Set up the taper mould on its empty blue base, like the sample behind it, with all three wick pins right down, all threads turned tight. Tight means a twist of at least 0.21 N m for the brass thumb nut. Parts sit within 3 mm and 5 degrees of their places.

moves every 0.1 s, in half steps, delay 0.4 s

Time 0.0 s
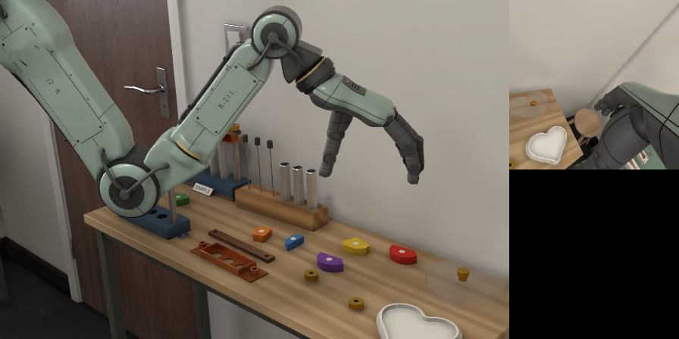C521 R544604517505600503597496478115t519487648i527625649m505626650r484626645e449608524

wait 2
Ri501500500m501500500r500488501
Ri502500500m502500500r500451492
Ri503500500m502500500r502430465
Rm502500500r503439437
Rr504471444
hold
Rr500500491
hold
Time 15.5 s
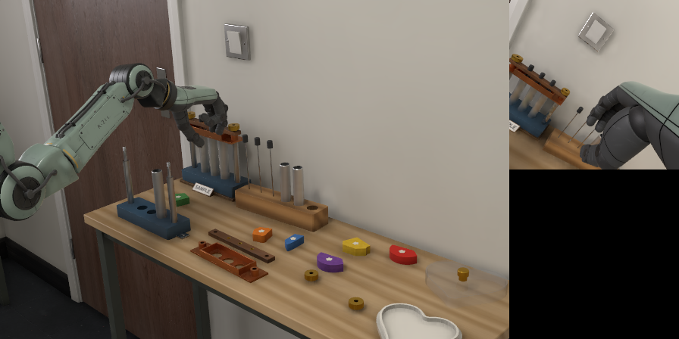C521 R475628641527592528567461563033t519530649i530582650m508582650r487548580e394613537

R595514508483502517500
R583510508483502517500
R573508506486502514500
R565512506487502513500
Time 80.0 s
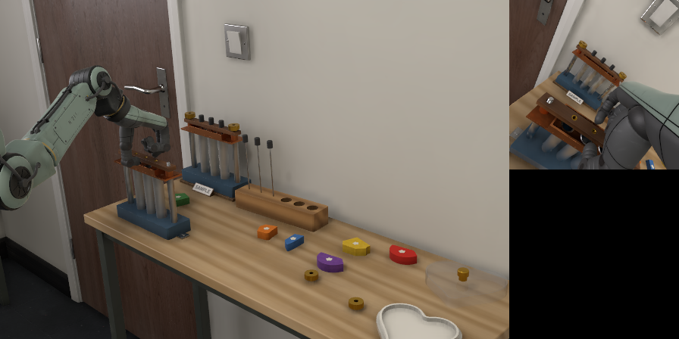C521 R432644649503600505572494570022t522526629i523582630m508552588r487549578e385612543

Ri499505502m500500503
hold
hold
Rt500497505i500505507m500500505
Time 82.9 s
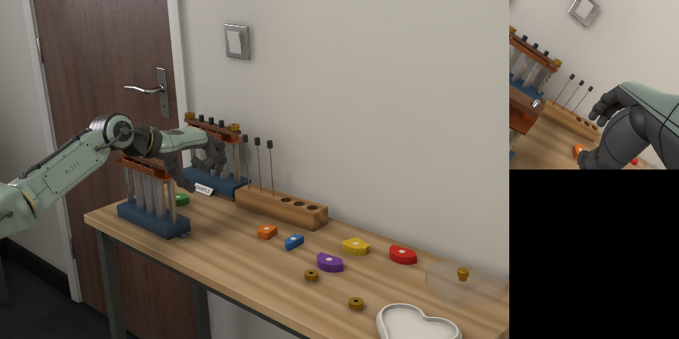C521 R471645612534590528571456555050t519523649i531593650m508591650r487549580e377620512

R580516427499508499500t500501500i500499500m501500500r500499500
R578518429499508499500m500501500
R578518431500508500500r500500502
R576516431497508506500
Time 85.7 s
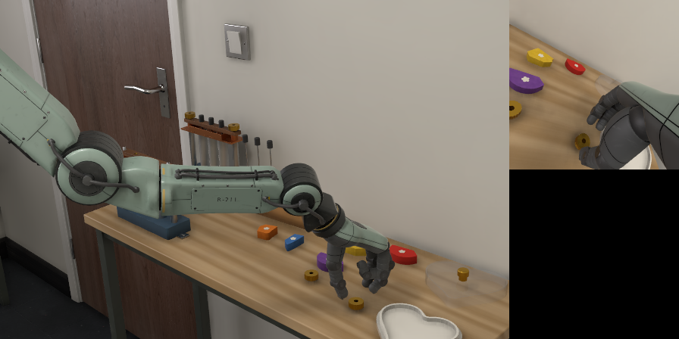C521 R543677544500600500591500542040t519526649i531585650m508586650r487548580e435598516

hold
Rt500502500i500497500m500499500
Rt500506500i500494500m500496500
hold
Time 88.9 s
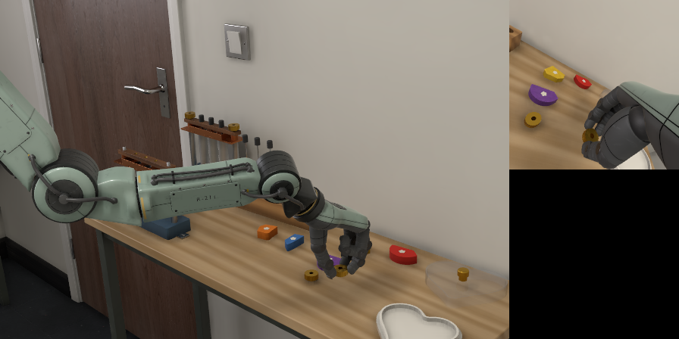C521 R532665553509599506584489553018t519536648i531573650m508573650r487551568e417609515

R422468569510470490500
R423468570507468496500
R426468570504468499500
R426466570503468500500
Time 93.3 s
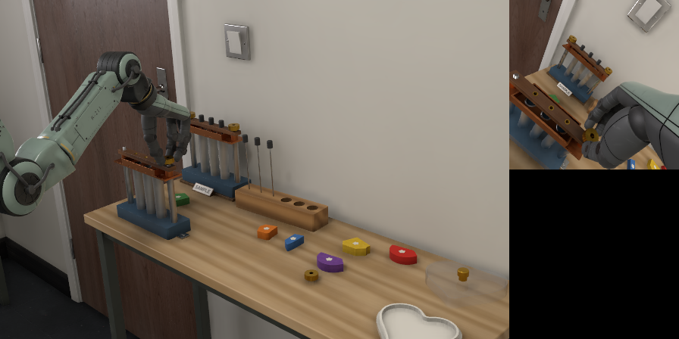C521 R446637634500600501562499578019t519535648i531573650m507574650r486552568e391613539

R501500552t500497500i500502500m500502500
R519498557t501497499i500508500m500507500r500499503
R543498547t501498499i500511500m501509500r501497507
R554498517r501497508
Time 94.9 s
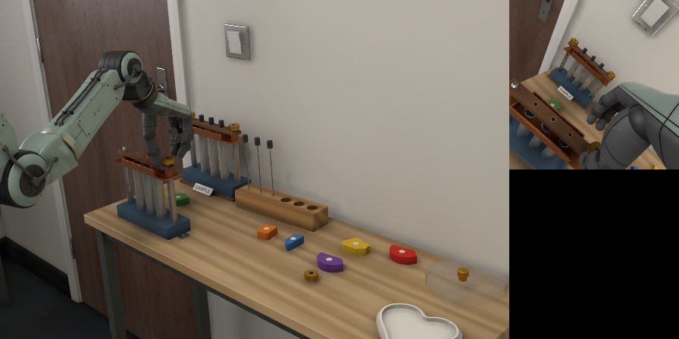C521 R447638642500600500562500578048t520518649i531585650m508586650r486548580e393610545

R492502441t491500500
R462504453t493493501
R445504481t498488502
R453502518t502489502
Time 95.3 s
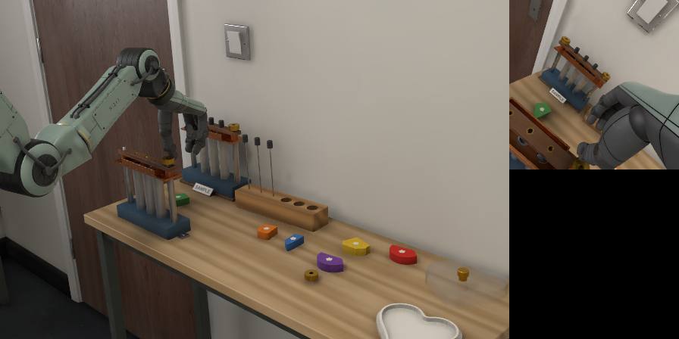C521 R456638641500600500562500578031t522536647i531585650m508586650r486548580e397609546

R478502546t506493501
R512500552t506498501
R541500541t505504500
R552498510t502508499
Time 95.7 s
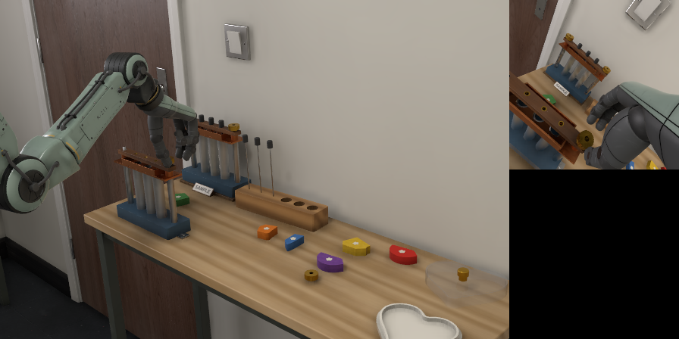C521 R447638636500600500562500578041t513525649i531585650m508586650r486548580e392612541

R548498478t497509499
R523500452t492508499
R494502439t490500500
R464504452t491493501
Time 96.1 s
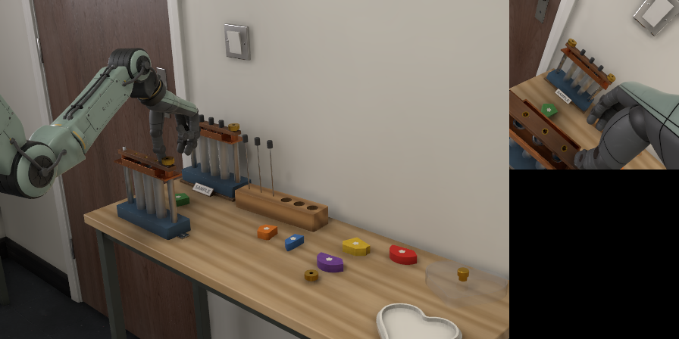C521 R452638645500600500562500578045t528521649i531585650m508586650r486548580e396608548

R445506478t494485502
R452506517t500485503
R474502548t505490502
R511500554t506496501
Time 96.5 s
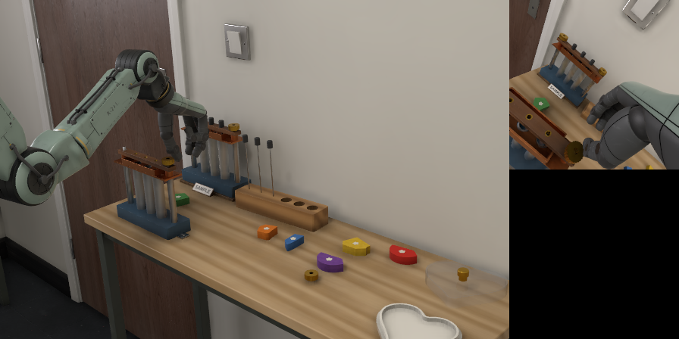C521 R453637635500600501562499578028t515538646i531585650m508586650r486548580e394611541

R542500540t505503500
R554498509t502507499
R548498478t497510499
R523500452t492509499
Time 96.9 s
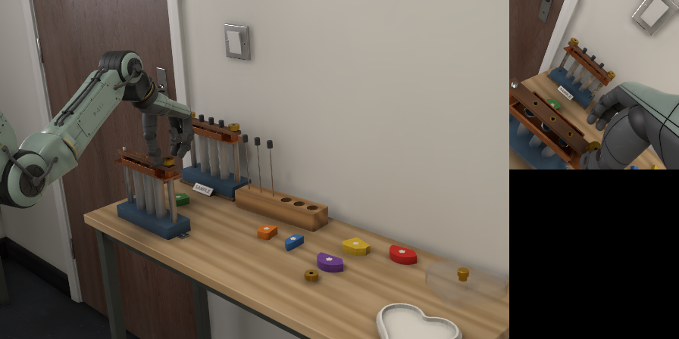C521 R447638643500600500562500579050t518516650i531585650m508586650r486548580e393610545

R496502436t490502500
R467504449t489493501
R444504477t492484503
R449504514t498482503
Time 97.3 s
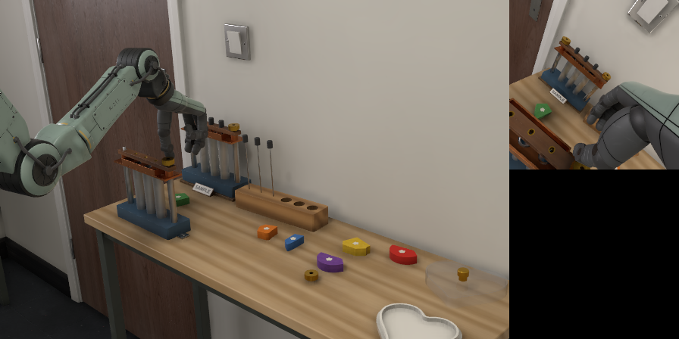C521 R455637642500600501563499578032t527534647i531585650m508586650r486548580e397609546

R471506545t505487502
R509504555t505494501
R541502541t505501500
R554498509t502507500
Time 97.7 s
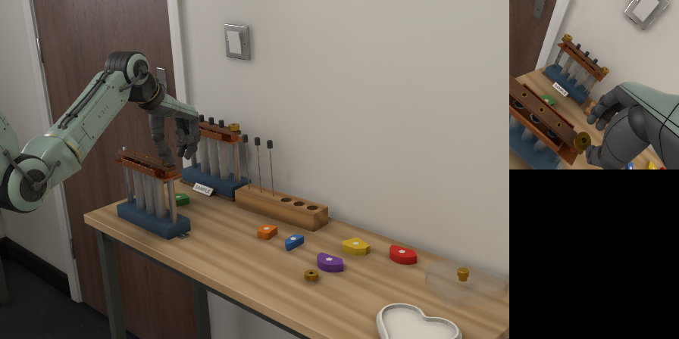C521 R448638636500600501562499578041t512525648i531585650m508586650r486548580e392612541

R550498476t498510499
R525500451t492510499
R498502435t486503499
R467504446t488494501
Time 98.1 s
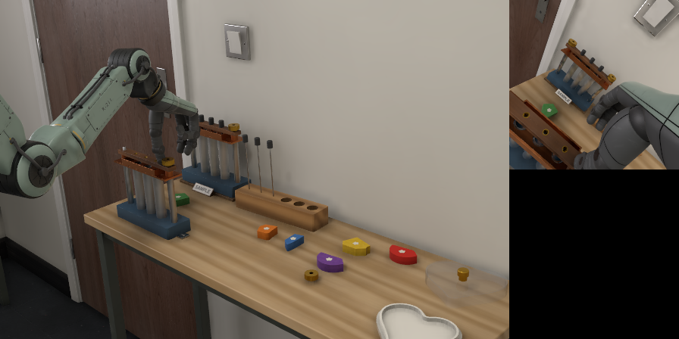C521 R452638645500600500562500578049t528517650i531585650m508586650r486548580e396608548

R445504470t491483503
R451502487t498481503
R472502494t503486502
Rt504497501
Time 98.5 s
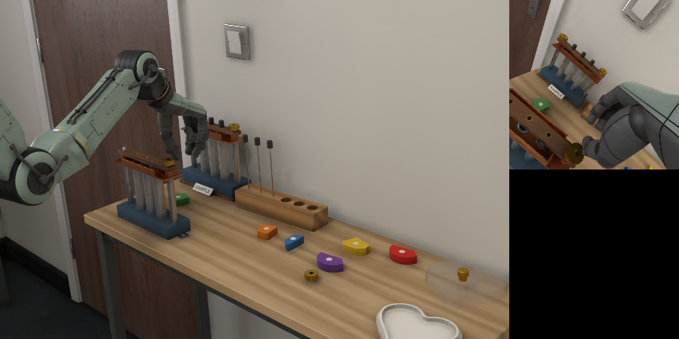C521 R453638636500600501563499578026t516540645i531585650m508586650r486548580e394611541

Rt505503500
Rt504505500
hold
hold
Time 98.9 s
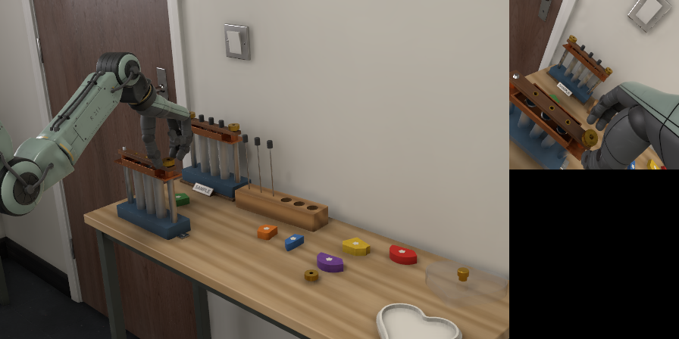C521 R446638634501600500562499578045t515521649i531585650m508586650r486548580e391613539

hold
hold
R500500500
hold
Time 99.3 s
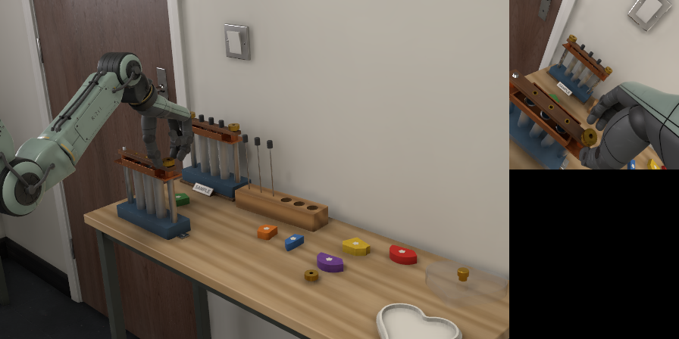C521 R446638634500600500562500578040t519526649i531585650m508586650r486548580e391613539

hold
R500500500500470500500t500501500i500499500m500499500
R500500500500440500500
R501500499500430500500t501507499i499496499m500496499r500500499
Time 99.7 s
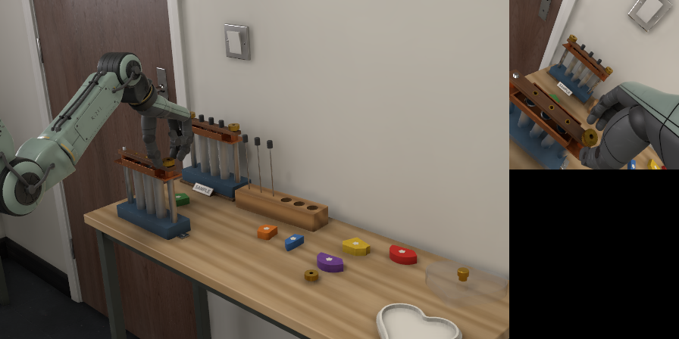C521 R446638634500600500562500578040t519526649i531585650m508586650r486548580e391613539

R501500499500428500500t500501500i500499500m500499500r501500500
R503500500501428501500t500501500
R501500501501426501500t501509498i500496499m500496499r500500498
R500500500500422500500t500501500i500499500m500499500r499500500
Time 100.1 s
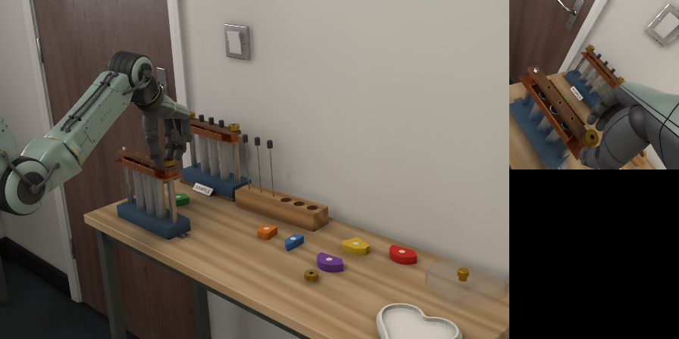C521 R446638634501600500530500595037t519528649i531584650m508585650r486548580e395612539

R501498499499420501500t500504500i500498500m500498500
R503498500499420501500t500509498i499496500m500496499r500500498
R501498501501446501500t501513497i499493499m500494498r500500496
R500498500501480501500t499496501i500501501m500501501r500500501
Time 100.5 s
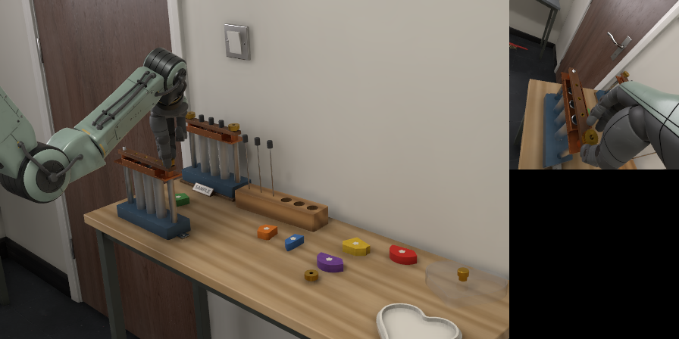C521 R446638634501600500466500594029t520533648i531581649m508582649r486548579e405607544

R499498501t498494501i501504501r500500503
Rt498495501i501503501m500502502
Rm500496500
Rt500501500m500494500
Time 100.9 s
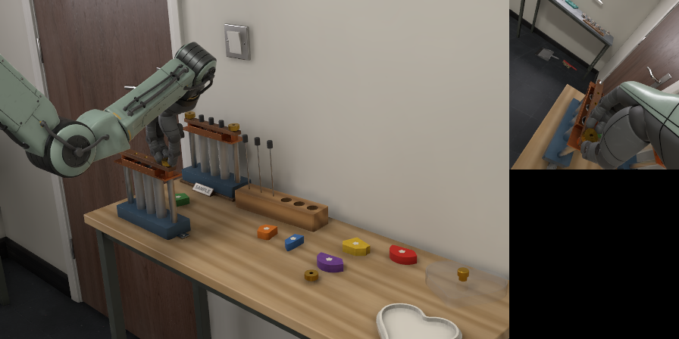C521 R447638634500600501438500578022t521536648i530577649m508578648r486548576e413600551

Rm500494500
Rm500495500
Rm500494500
Ri500499500m500499500
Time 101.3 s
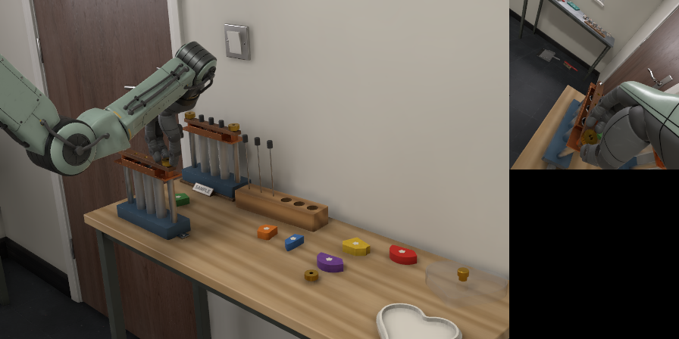C521 R446638634500600501438500578029t519531649i531580650m508577650r486548580e413600551

Rt501510498i499494499m500496498r500500499
Rt501518496i499491498m500493496r500500496
Rt501514497i499494498m500494497
R499500499500502500500t500513497i500495499m500492497r500500496
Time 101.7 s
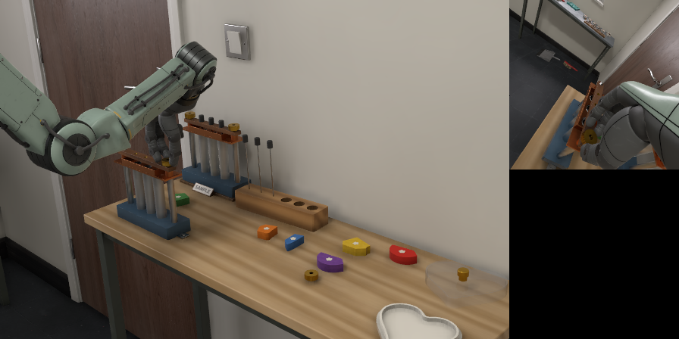C521 R446638634500600501438500578026t520531649i531580650m508573651r486548580e413600551

R499500501500528500500t500515496i499494498m499490496r500500497
R499500501500562500500t501518495i499493498m499488495r500500497
R500500500500578500500t502522493i499492498m499488495r500501497
R500500500500578500500t505525492i499491497m499486494r500501497
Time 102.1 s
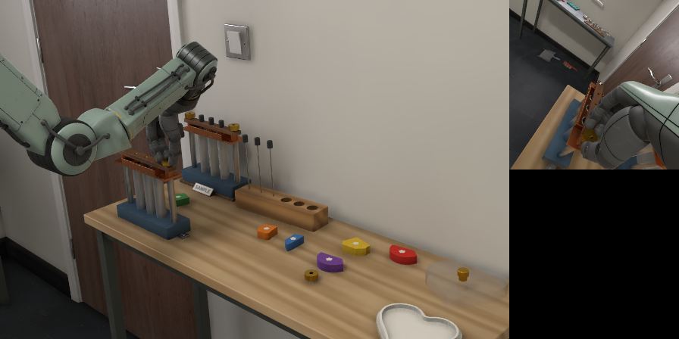C521 R447638634500600501438500579020t520535648i530575649m508573650r486549576e413600551

R500500500500576500500t506528491i498490497m499484493r500501497
R500500500501574499500t507528490r500501497
R500500500501572499500r500501497
R501500499501572499500
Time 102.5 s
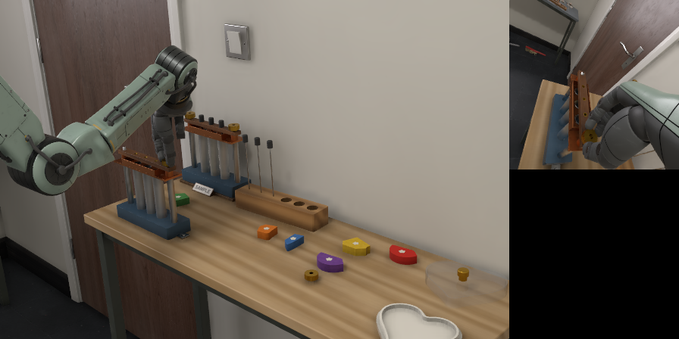C521 R446638634500600500487500599018t517536648i531573649m508573650r486549572e403608543

R501500499499572499500m499483492r500501498
R500502500499570499500
R497510500500570500500t505521493i499490497
R497510500499570501500
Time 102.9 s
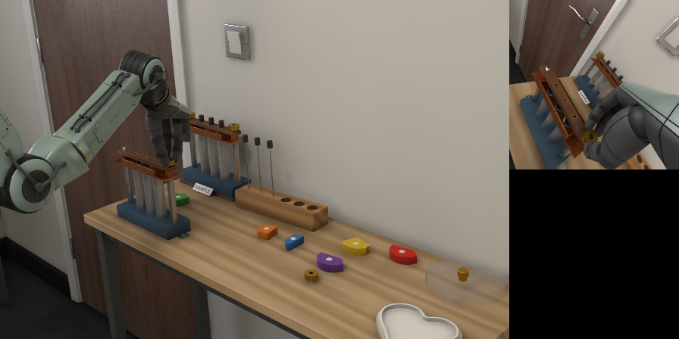C521 R447637634500600501541500591017t516537648i530573649m508573650r486551568e394613538

R496510499497572500500
R496510499497574500500
R496510499499576501500
R496510499497580503500
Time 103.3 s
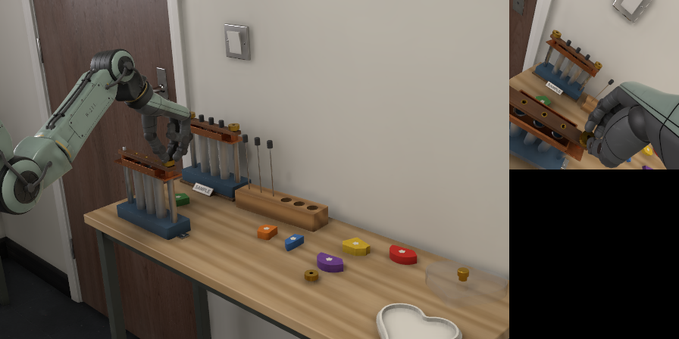C521 R447636634500600501582499557004t513545646i530567648m507570650r486551567e389612541

R494510500496582501500
R494510500496562501500
R493510501497528503500
hold
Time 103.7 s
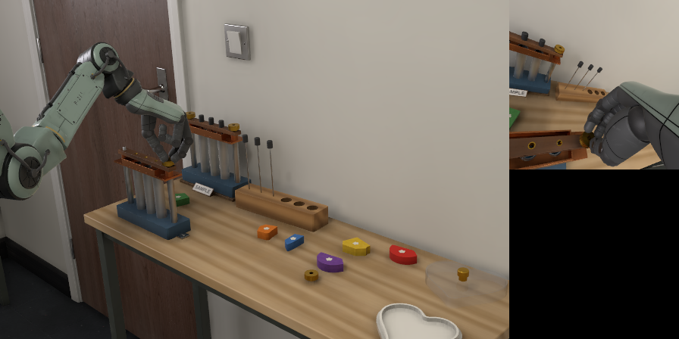C521 R447636634501600502600499502001t509547645i531566647m507570649r486551567e388608551

hold
Rt514516494m500487494
Rt512507498i499501500m500494497r500499503
Rt508493502i500509502m501505500r500497507
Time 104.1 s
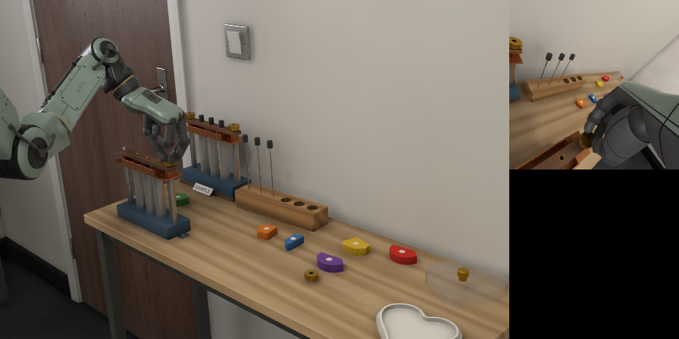C521 R447636633502600501597499475000t507549644i531566647m507569649r486551567e389605558

Rt506483504i501515503m501512501r500497509
R496510501t507481504i500516503m501513501r500498508
Rt509481504i500516503m500510501r500500506
Rt508490502i499507501m500503500
Rt504498501i499500500
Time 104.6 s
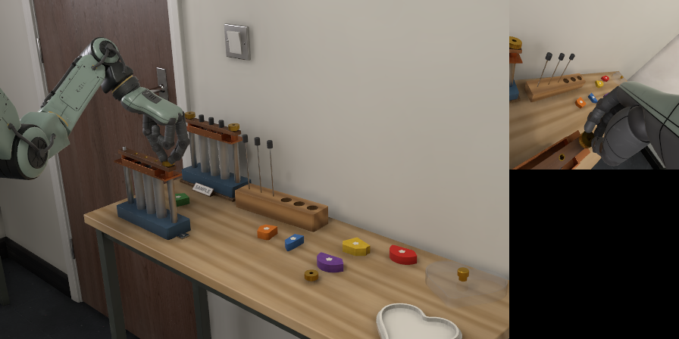C521 R446636634502600501597499475008t513545645i531570647m508574649r486548573e389604558

R500498500500492500500t500503500i500497500
R499500501500462500500
R500502500499432501500
R501500499500420500500
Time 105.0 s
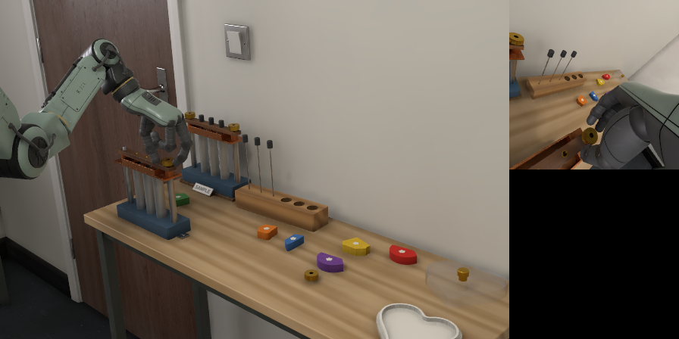C521 R446638634500600500597500475037t521527649i530585650m508582650r486548579e389604559

R501498499501422499500t499500500
R500500500500424500500
R500500503501426501500
R500500503503428500500
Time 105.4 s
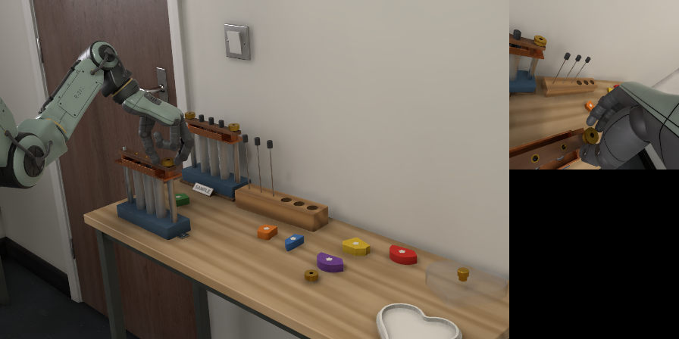C521 R446638634500600499600500510032t520530649i531582650m508582650r486548579e388610549

R500500500503428500500
R500500497501430501500
R501498499501432501500
R501500501500432500500
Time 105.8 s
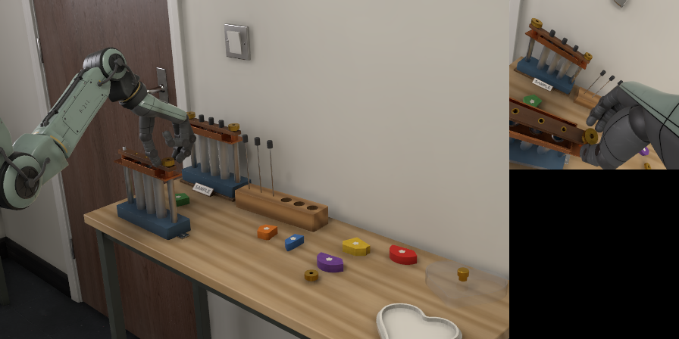C521 R446638634500600499578500563032t519530649i531582650m508582650r486548579e390613540

R501500501500430500500
R500500500501430501500
R501500499500426503500
R501498499499424501500
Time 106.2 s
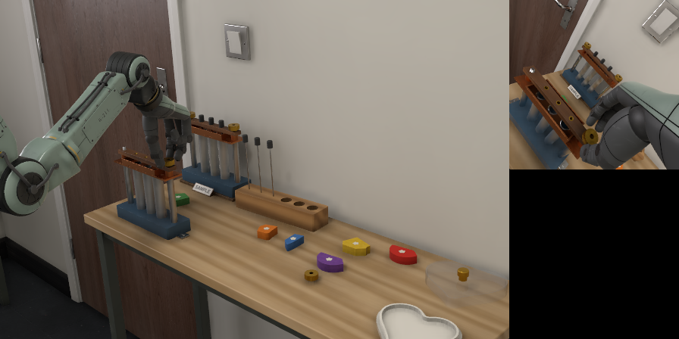C521 R446638634501600500535500594032t519530649i531582650m508582650r486548579e395612539

R501498501501430501500
R500498500501458501500
R500498500
hold
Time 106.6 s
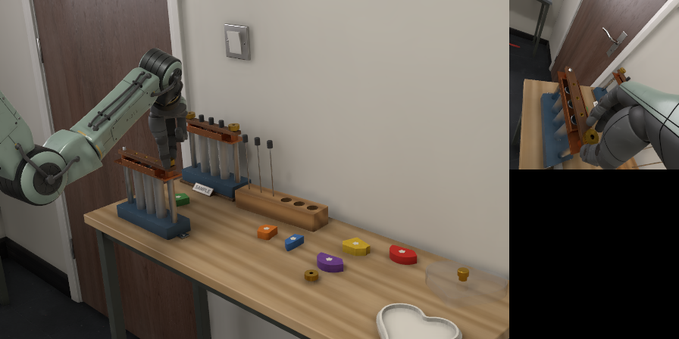C521 R446638634501600500480500598032t519530649i531582650m508582650r486548579e405607545

Rt500503500i500497500m500498500
Rt500506500i500494500m500495500
Rt500506500i500494500m500495500
Rt500501500i500494500m500495500
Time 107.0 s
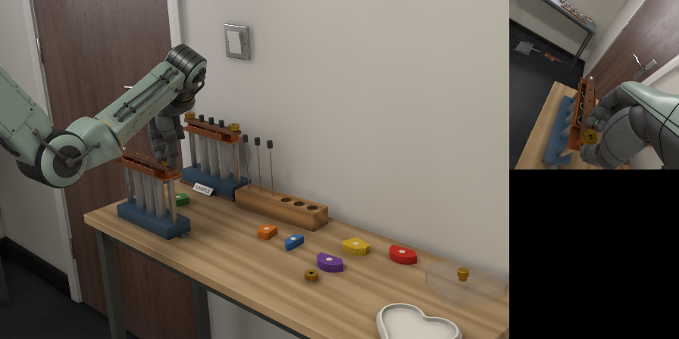C521 R446638634500600501455500589032t519530649i531582650m508582650r486548579e409604548

Rt500500499i500494500m500495500
Ri500493499m500495500
Ri500499499m500495500
Rt501510498i499496499m500498499
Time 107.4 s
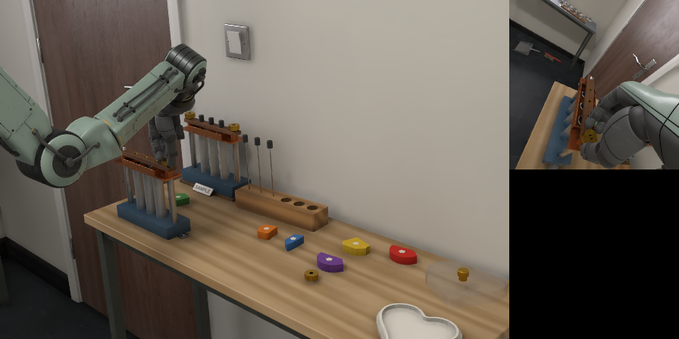C521 R446638634500600500456500590024t520533649i531576650m508577650r486548579e409604547

Rt502522494i498492497m499494496r500500497
Rt503530491i498487496m499490495r500500496
R500500500500506500500t502523493i498489496m499491496
R501500501500536500500m500491496r500500497
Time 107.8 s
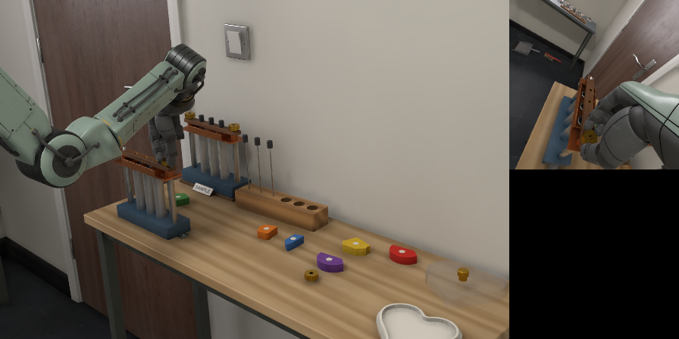C521 R446638634500600500456500590022t519532649i531573650m508573650r486548579e409604548

R501500501500566500500t502523493i498488496m500490496r500500497
R501500501500578500500t504527491i497486495m500489495r500500497
R501500501500576500500t506529490i497485495m499486494r500501497
R503502500501574499500t508529490r500501497
